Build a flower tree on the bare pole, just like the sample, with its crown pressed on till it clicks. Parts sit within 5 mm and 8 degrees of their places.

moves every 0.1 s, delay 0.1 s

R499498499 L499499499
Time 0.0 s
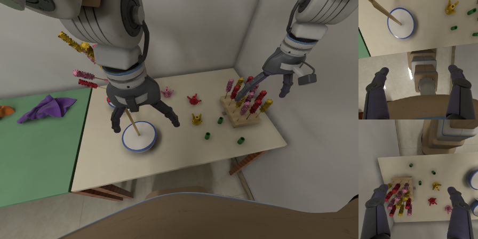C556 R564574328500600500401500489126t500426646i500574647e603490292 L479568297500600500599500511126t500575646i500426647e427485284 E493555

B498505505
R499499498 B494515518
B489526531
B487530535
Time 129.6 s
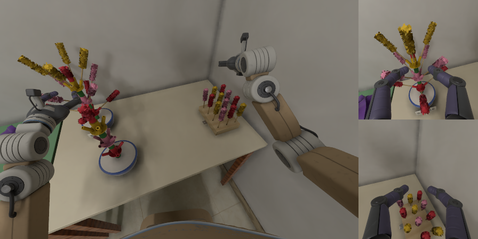C549 R556566390510549587600496491041t500471646i500528646e580579295 L399571348478513597597514520041t500529646i500472647e416604237 E494549

R517527496485510505500
R517527495485510505500
R516528494485510505500
R515527492485510505500
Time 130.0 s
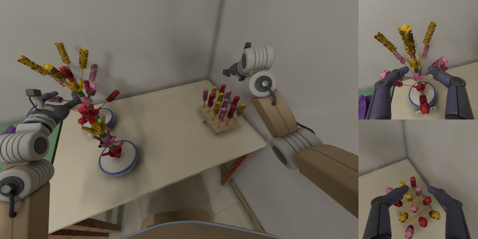C549 R564579389517568572597500477041t500471646i500528646e578577297 L399571348478513597597514520041t500529646i500472647e416604237 E494549

R514526491485510505500
R513524492487509504500
R511520493489507503500
R508514494492505503500
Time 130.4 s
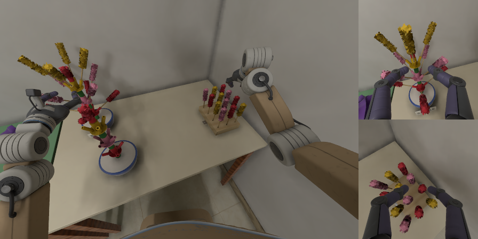C549 R570591385520582553593500464041t500471646i500528646e576576298 L399571348478513597597514520041t500529646i500472647e416604237 E494549

R504507495495503502500
hold
hold
hold
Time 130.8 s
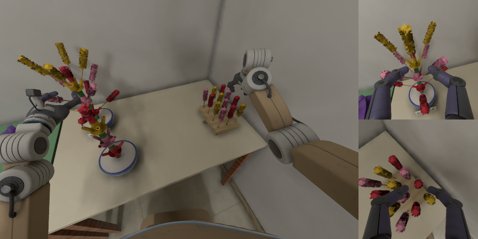C549 R572596383520587545591500459041t500471646i500528646e575575299 L399571348478513597597514520041t500529646i500472647e416604237 E494549

hold
hold
R501499499
R502499499
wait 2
R500498499
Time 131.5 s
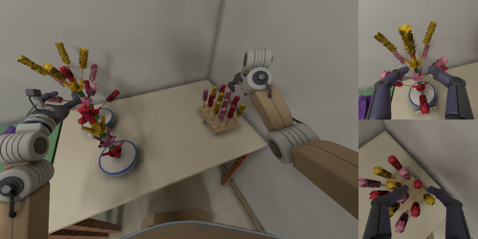C549 R572596384520587545591500459041t500471646i500528646e576575299 L399571348478513597597514520041t500529646i500472647e416604237 E494549

hold
R500503500t500503499i500497499
R501512502t500506498i500492498
R502520504t500502500i500498500
R502523504501500500500t500504499i500494499
R501522504t500502501i500498501
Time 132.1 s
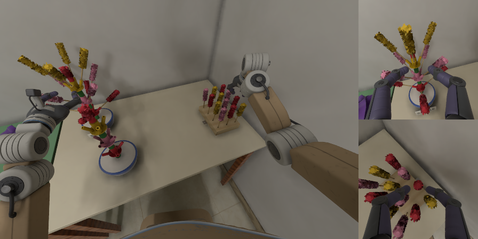C549 R573601385520587545591500459032t500475645i500524645e574576298 L399571348478513597597514520041t500529646i500472647e416604237 E494549

R501519503t500503501i500497501
R501512502t500502501i500498501
R501505500t500504501i500497501
Rt500505500i500496500
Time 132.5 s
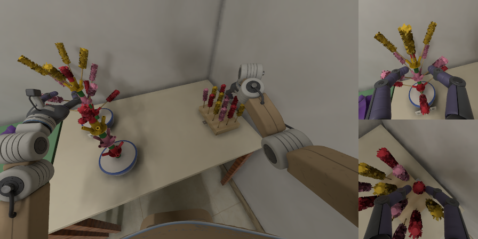C549 R573610387520587546591500459027t500478646i500521646e572578297 L399571348478513597597514520041t500529646i500472647e416604237 E494549

Rt500505500i500495500
Rt500501499i500499499
Rt500504499i500494498
R500495499t500507497i500489496
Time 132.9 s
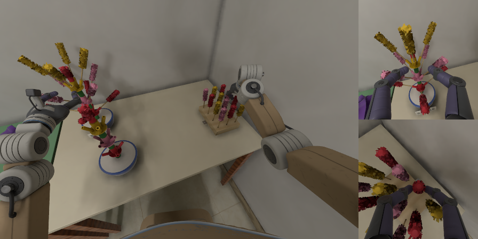C549 R573610387520586546591500459022t500481646i500519647e572579297 L399571348478513597597514520041t500529646i500472647e416604237 E494549

R500490499t500509497i500486496
R500483499
R500479499t500509497
R500478499
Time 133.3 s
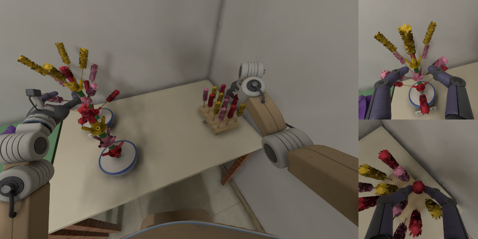C549 R573607387520586546591500459018t500482646i500517646e573578297 L399571348478513597597514520041t500529646i500472647e416604237 E494549

R500480498i500489496
R500485498500501500500
R500492499
hold
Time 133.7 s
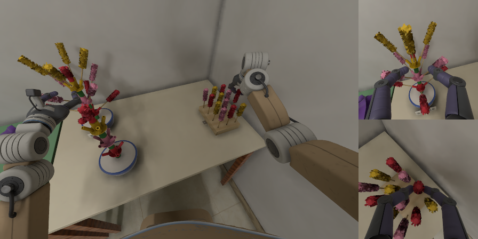C549 R573599387521586546591500459016t500483646i500516646e574575300 L399571348478513597597514520041t500529646i500472647e416604237 E494549

Rt500508497i500488496
hold
R501492499 L501502493502502500500t500495500i500505500
R501480499 L503509483504505501500
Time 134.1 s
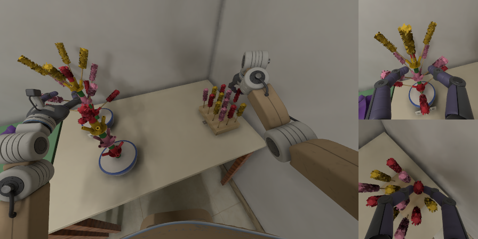C549 R573598387521587546591500459014t500484645i500515646e574574300 L399571347478513597597514520041t500529646i500472647e416604237 E494549

R500466498 L506517472507509502500t500495500i500505500
R499456498 L509523463509513503500t500495500i500505500
R500450499 L512527458511515503500t500495500i500505500
R500446499 L514528457512516503500t500497499i500506498
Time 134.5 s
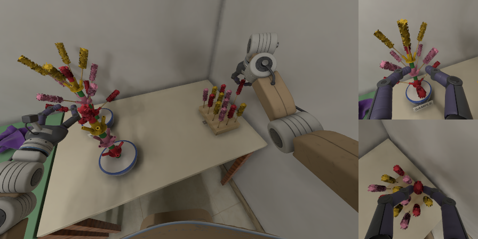C549 R573584387521586546591500459014t500484645i500515646e575568303 L402579335492502600598516508028t500522646i500478647e409603217 E494549

R493452499501499500500 L516528457513515503500t500499500i500501500
R480465499502498500500 L519527458513515503500t500497499i500505498
R469479494506495500500 L525526460514514502500t500501501i500499501
R463491484511491500500e495523491 L530523463515513502500t500498499i500504499
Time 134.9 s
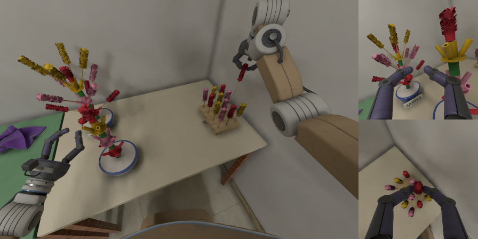C549 R567566387520585548592501461014t500484645i500515646e573557309 L410590317514484598597520489020t500519645i500482646e408595194 E494549

R462498477514488500500 L539519468515511501500t500501501i500498501
R466500475515488500500 L547512478514508500500
R467501474514488500500 L553507490513505500500i500498501
R468502474514487500500 L556504501511503499500
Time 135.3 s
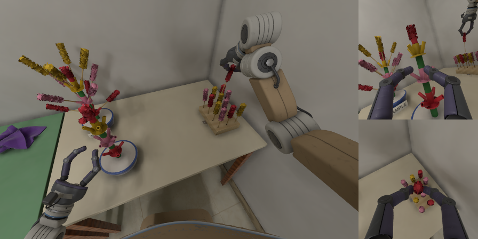C549 R551565379511573567597506477014t500484645i500515646e574568304 L428598305527465589595523480022t500520646i500482646e412594189 E494549

R467502473514487500500 L554504511508502498500
R465503472514486500500 L552507520504502497500
R463504472513486499500 L547510528501502497500
R460506471511485497500 L541514534498502498500
